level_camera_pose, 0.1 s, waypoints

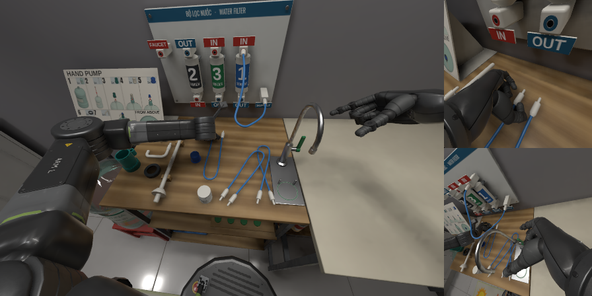R 281 237 278, -85 52 -3, 14 28 95, 72, tips 15 -12 123, 15 106 124, 6 44 74, -10 40 66, -21 39 60. L -67 470 498, 34 88 34, 69 0 -72, 20, tips 17 -22 106, 17 -72 108, 6 -43 74, -10 -40 66, -22 -39 60. Base. Head 18 39. Camera 481, -4 75 66, 100 6 0
R570559319415552497514528595072t500500500i500500500m500500500r500500500l500500500 L483617375534588534569500428020t500500500i500500500m500500500r500500500l500500500 B500500500 E500500

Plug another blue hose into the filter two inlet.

R570559319414551498515529595072 L483621375534588534569500428020t501501500i500499500l500500501 B501500501 E496498
